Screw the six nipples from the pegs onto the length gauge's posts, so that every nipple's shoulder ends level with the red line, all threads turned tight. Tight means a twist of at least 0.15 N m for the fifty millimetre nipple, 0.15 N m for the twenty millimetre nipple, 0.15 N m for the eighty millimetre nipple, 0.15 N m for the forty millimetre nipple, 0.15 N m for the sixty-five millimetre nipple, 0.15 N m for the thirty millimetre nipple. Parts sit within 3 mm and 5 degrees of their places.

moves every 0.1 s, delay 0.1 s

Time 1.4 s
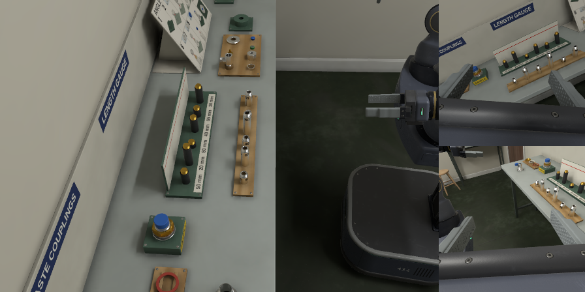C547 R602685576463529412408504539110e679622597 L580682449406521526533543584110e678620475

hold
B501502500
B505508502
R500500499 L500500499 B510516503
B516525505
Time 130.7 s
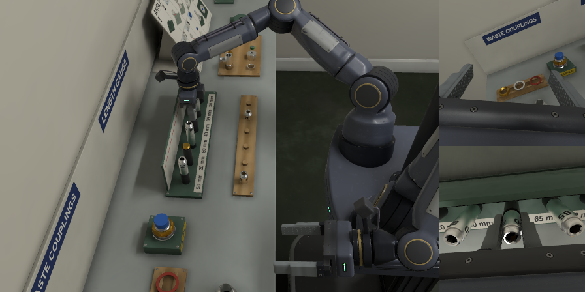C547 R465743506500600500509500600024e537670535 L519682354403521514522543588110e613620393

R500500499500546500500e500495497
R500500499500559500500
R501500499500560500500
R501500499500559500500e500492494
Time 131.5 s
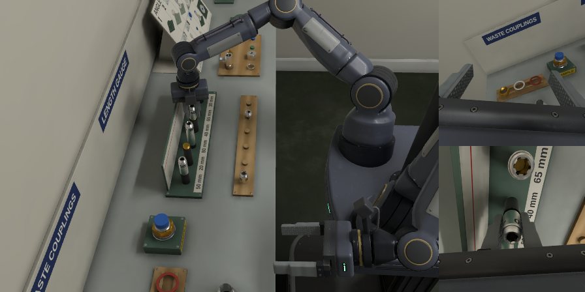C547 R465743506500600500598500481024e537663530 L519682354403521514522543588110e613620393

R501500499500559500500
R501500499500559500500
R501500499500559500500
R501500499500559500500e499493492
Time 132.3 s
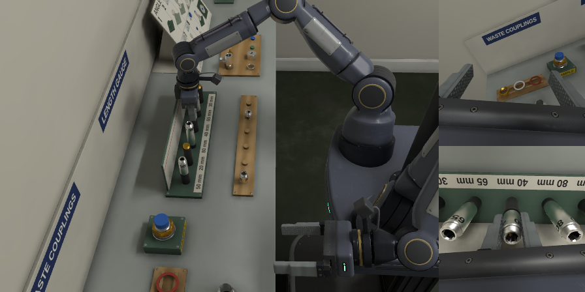C547 R465743506500600500482500402024e536656523 L519682354403521514522543588110e613620393

R501500499500559500500
R501500499500559500500
R501500499500558500500
R501500499500559500500
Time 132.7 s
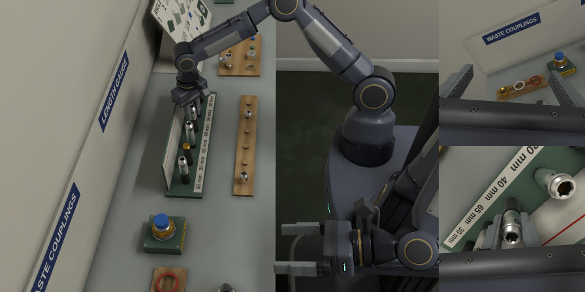C547 R465743506500600500414500448024e536653519 L519682354403521514522543588110e613620393

R501500499500558500500e499495490
R501500499500558500500
R501500499500559500500
R501500499500558500500
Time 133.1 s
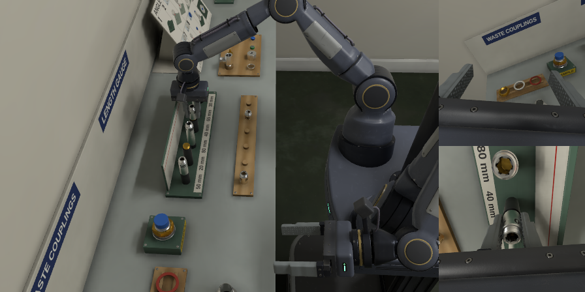C547 R465743506500600500407500538024e536650514 L519682354403521514522543588110e613620393

R501500499500555500513
R501500499500538500500
R501499499500513500500
R500499499500481500500e500503508
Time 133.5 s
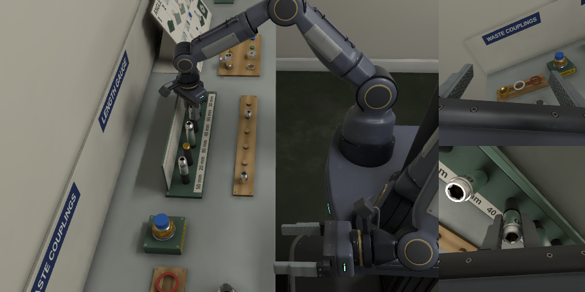C547 R465743506500600500429500571038e535649510 L519682354403521514522543588110e613620393

R501499500500457500500
R501499501500444500500
R501499500500442500500
R501499500500442500500
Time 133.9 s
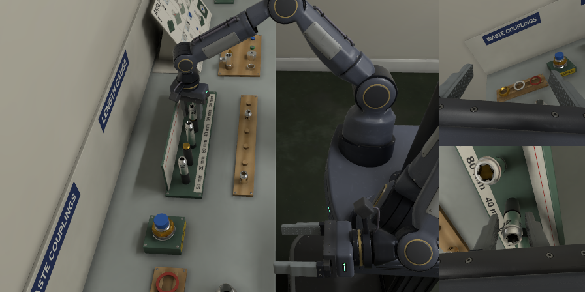C547 R465743506500600500401500511037e536651515 L519682354403521514522543588110e613620393

R501500500500441500500e501508514
R501500500500442500500
R501499500500442500500
R501499500500443500500
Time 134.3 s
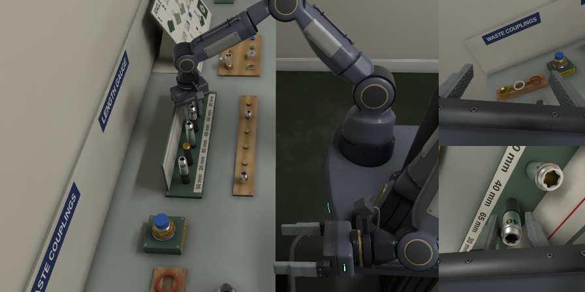C547 R465743506500600500425500434037e536654520 L519682354403521514522543588110e613620393

R501500500500442500500
R501500500500442500500e500510512
R501499499500441500500
R501499500500441500500
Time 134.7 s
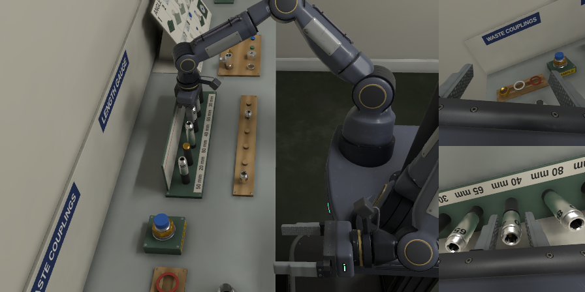C547 R466743506500600500499500400037e537657524 L519682354403521514522543588110e613620393

R500499500500441500500
R501499500500442500500e499511510
R501499499500441500500
R501500500500441500500
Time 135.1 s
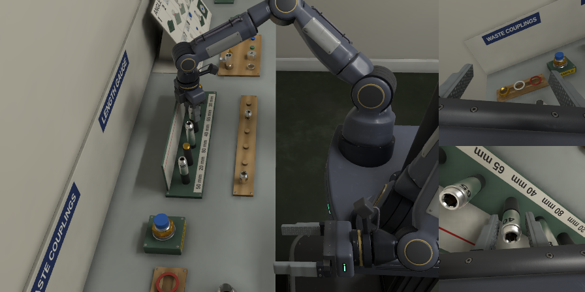C547 R465743506500600500573500432037e537661528 L519682354403521514522543588110e613620393

R501499500500441500500
R501499500500442500500e499510508
R501499499500442500500
R501500500500441500500
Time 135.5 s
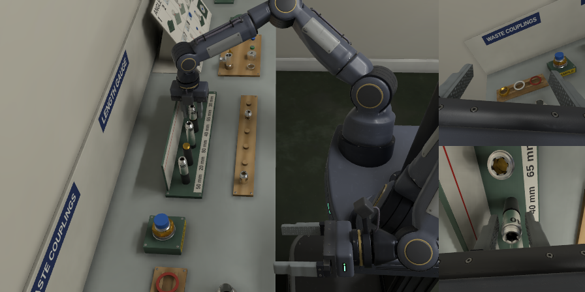C547 R465743506500600500600500509037e537665531 L519682354403521514522543588110e613620393

R501500500500442500500e500510507
R501499499500442501500
R501499500500441501500
R501499499500441500500e499511506
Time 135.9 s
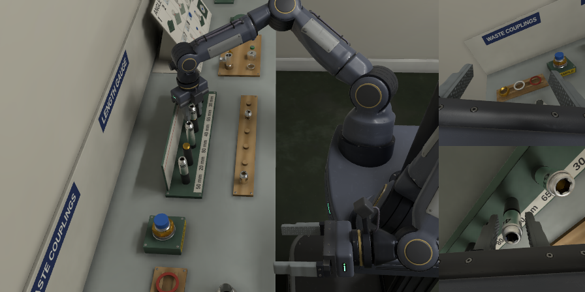C547 R465743506500600500560500580037e537668534 L519682354403521514522543588110e613620393

R501500500500445500480
R500500500500463500500
R501499500500483500500
R501499499500495500500
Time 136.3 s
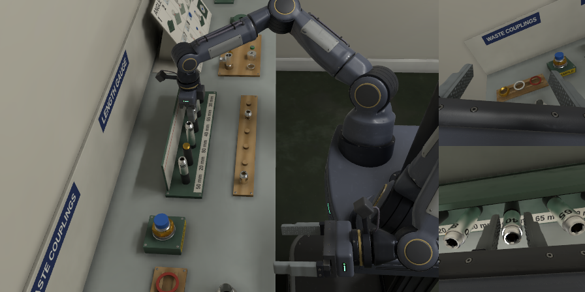C547 R465743506500600500509500600025e537671536 L519682354403521514522543588110e613620393

hold
hold
R501499499500500500492
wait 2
R501499499500524500500
R501499499500547500500
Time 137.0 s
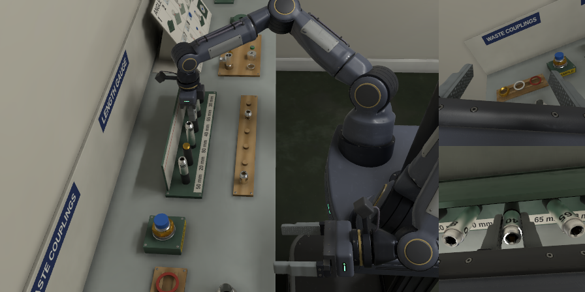C547 R465743506500600500519500598025e537670535 L519682354403521514522543588110e613620393

R501499499500558500500e500492495
R501499499500559500500
R501499499500558500500
R501499499500559500500e500492494
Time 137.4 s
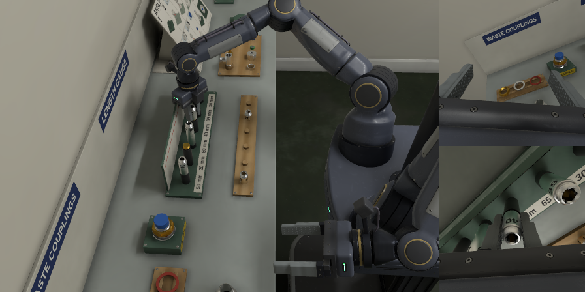C547 R465743506500600500580500560025e537666533 L519682354403521514522543588110e613620393

R501499499500559500500
R501499499500559500500
R501499499500558500500e500492493
R501499499500559500500
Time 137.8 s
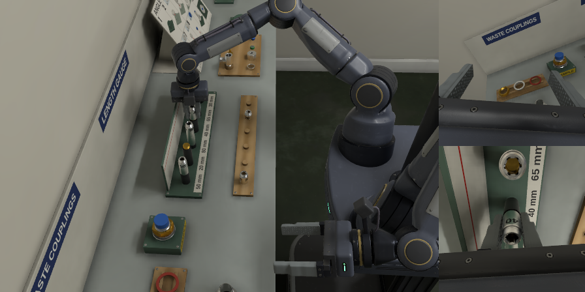C547 R465744506500600500596500472025e537663530 L519682354403521514522543588110e613620393

R501499499500559500500
R501499499500559500500
R501499499500559500500e499493492
R501499499500559500500
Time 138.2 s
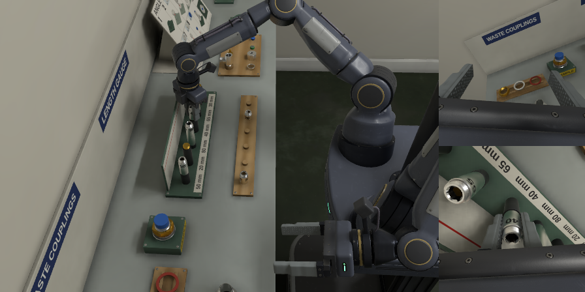C547 R465744506500600500542500409025e537659527 L519682354403521514522543588110e613620393

R501499499500558500500
R501499499500559500500
R501499499500558500500e499494491
R501499499500558500500
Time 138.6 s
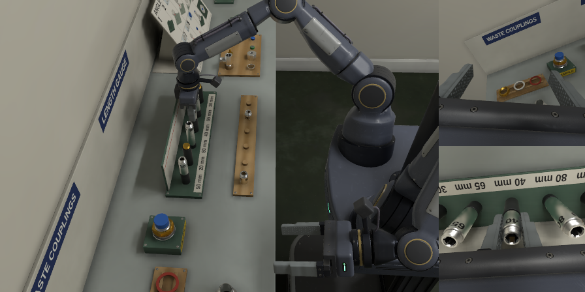C547 R465744506500600500472500404025e536656523 L519682354403521514522543588110e613620393

R501499499500559500500
R501499499500559500500
R501499499500559500500
R501499499500558500500e499495490
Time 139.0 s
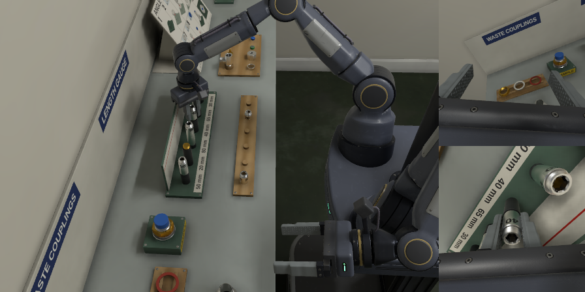C547 R465744506500600500410500456025e536652517 L519682354403521514522543588110e613620393

R501499499500559500500
R501499499500558500500
R501499499500559500500
R501499499500555500513
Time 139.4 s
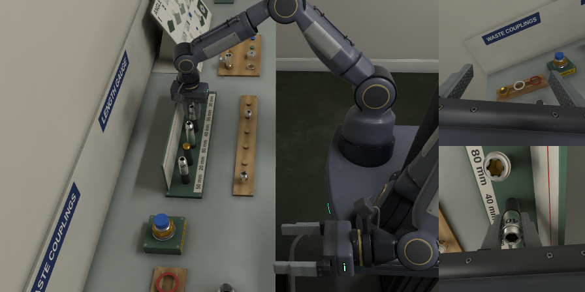C547 R465744506500600500407500538025e535650512 L519682354403521514522543588110e613620393

R501499499500538500500
R501499499500513500500
R501499499500481500500e500503508
R501499500500456500500
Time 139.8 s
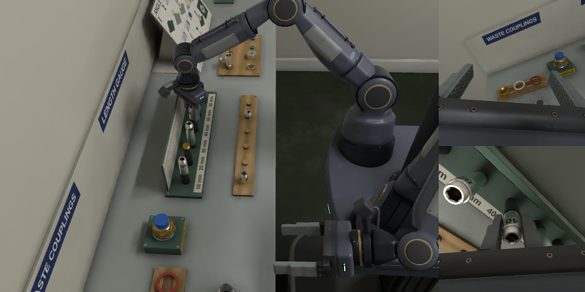C547 R465744506500600500430500571038e535649511 L519682354403521514522543588110e613620393

R501499501500444500500
R501499500500442500500
R501499500500441500500
R501500500500442500500e501509514
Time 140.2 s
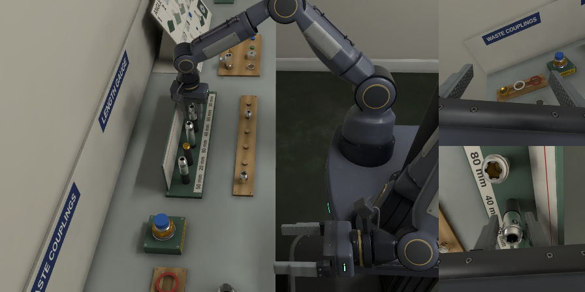C547 R465744506500600500400500501038e536652516 L519682354403521514522543588110e613620393

R501499500500441500500
R501499500500443500500
R501499500500442500500
R501500500500442500500
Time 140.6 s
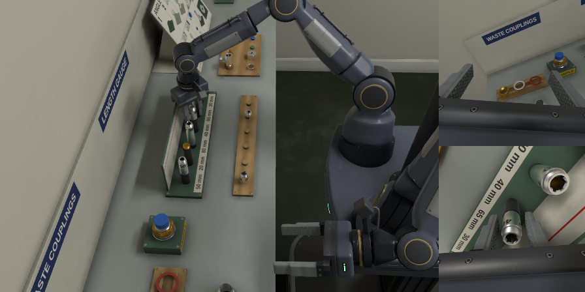C547 R465744506500600500432500427038e536655521 L519682354403521514522543588110e613620393

R501500500500441500500e499510513
R501499500500441500500
R501499500500442500500
R501499499500441500500
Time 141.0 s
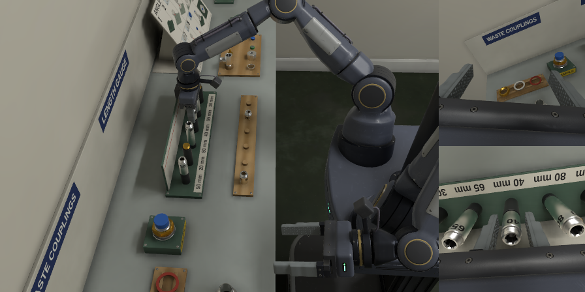C547 R465744506500600500510500400038e537658526 L519682354403521514522543588110e613620393

R501500499500443500500
R500499500500442500500e499511509
R501499500500441500500
R501499500500442500500
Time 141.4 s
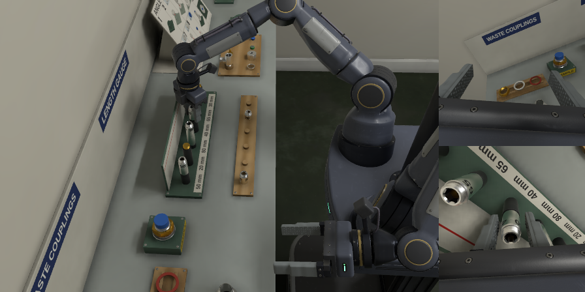C547 R465744506500600500580500440038e537662529 L519682354403521514522543588110e613620393

R501500499500442500500
R501499499500442500500e500511508
R501499500500442501500
R501499500500441500500
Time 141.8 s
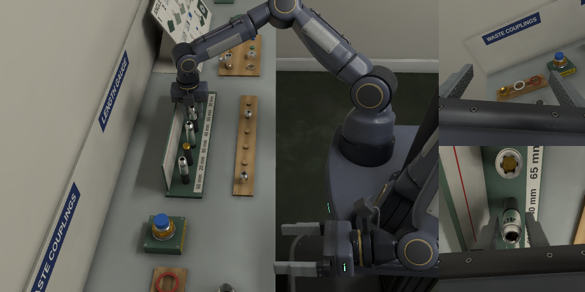C547 R465744506500600500598500519038e537666532 L519682354403521514522543588110e613620393

R501499500500441500500
R500499499500441500500e500511507
R501500500500441500500
R501500500500445500480
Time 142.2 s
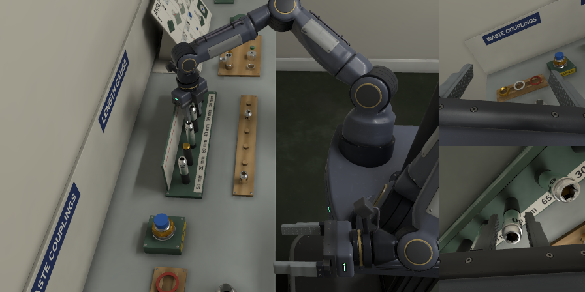C547 R465744506500600500551500586038e536670535 L519682354403521514522543588110e613620393

R501499500500464501500
R501499499500484501500
hold
R501499500500499500500
